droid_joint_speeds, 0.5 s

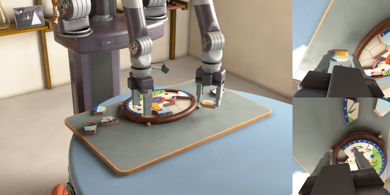R joints -10 35 29 100 2 15 106, 412 -126 76, 0 1 -100, -99 14 0, 75. L joints -12 58 6 84 0 32 -52, 523 96 78, 1 0 -100, -90 -44 -1, 60. Torso joints 682. Base. Camera 1406 -833 688, -73 53 -43, 59 81 0

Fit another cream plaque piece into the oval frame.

[0.81, -0.08, 0.11, 0.18, 0.04, -0.20, 0.38, 0.21, -0.43, -0.32, 0.23, 0.49, 0.01, -0.40, 1.70, 0.46, 0.000, 0.000, 0.000, 0.000]
